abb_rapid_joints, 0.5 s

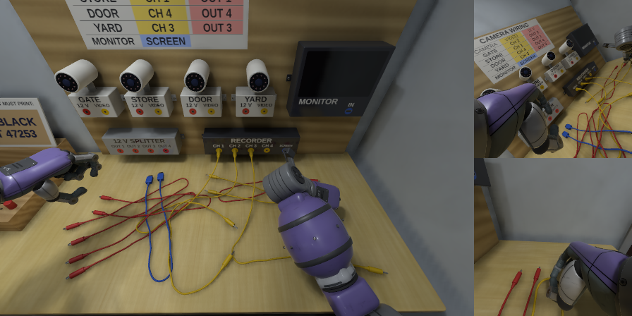R joints 48 7 -24 98 -38 -111 121, 532 -236 36, 49 -17 -86, -25 -97 4, 0, tips 18 38 107, 19 51 109, 6 45 62, -10 43 56. L joints 8 54 28 125 78 -50 -16, 458 313 183, 39 -20 -90, -80 42 -44, 13, tips 17 -27 107, 17 -67 108, 7 -43 74, -10 -40 67. Torso joints 408. Base. Head 0 43. Camera 178 0 514, 74 0 -68, 0 -100 0
T_ROB_R: MoveAbsJ [47.9,6.8,-24.0,97.5,-37.7,-110.9,120.6], vmax, fine, tool0;
T_ROB_R: g_MoveTo 0.0;
T_ROB_R: Set_thumb [17.5,37.9,107.0];
T_ROB_R: Set_index [19.3,50.6,108.7];
T_ROB_R: Set_middle [6.4,45.2,62.3];
T_ROB_R: Set_ring [-10.0,43.0,55.5];
T_ROB_L: MoveAbsJ [8.2,54.0,28.3,124.9,78.5,-50.3,-15.8], vmax, fine, tool0;
T_ROB_L: g_MoveTo 12.8;
T_ROB_L: Set_thumb [17.5,-27.4,106.6];
T_ROB_L: Set_index [17.2,-67.0,107.9];
T_ROB_L: Set_middle [6.6,-43.5,74.2];
T_ROB_L: Set_ring [-10.1,-39.8,66.5];
Set_torso [407.7];
Set_base [0.0,0.0,0.0];
Set_head [-0.1,42.5];

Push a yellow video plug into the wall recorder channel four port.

T_ROB_R: MoveAbsJ [35.7,18.6,-17.5,119.8,-38.4,-99.0,106.3], vmax, fine, tool0;
T_ROB_R: Set_thumb [17.7,44.3,103.7];
T_ROB_R: Set_index [20.6,43.6,104.3];
T_ROB_R: Set_middle [6.3,44.4,63.0];
T_ROB_R: Set_ring [-9.9,42.4,56.1];
T_ROB_L: MoveAbsJ [8.3,54.1,28.1,124.8,78.3,-50.2,-15.8], vmax, fine, tool0;
T_ROB_L: Set_thumb [17.5,-27.5,106.6];
T_ROB_L: Set_index [17.2,-66.9,107.9];
T_ROB_L: Set_middle [6.6,-43.5,74.3];
T_ROB_L: Set_ring [-10.2,-39.8,67.1];
Set_base [-0.1,0.2,0.0];
